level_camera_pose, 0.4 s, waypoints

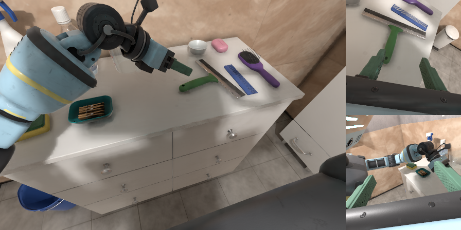R 196 46 140, -99 7 14, 14 -3 99, 110. L 17 252 374, 71 62 34, 53 -14 -84, 65. Camera 1230, 0 78 63, 100 0 0
R549512285401507514514497599110 L504563344571562534553486416065

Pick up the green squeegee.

L519581358563570534548500412065
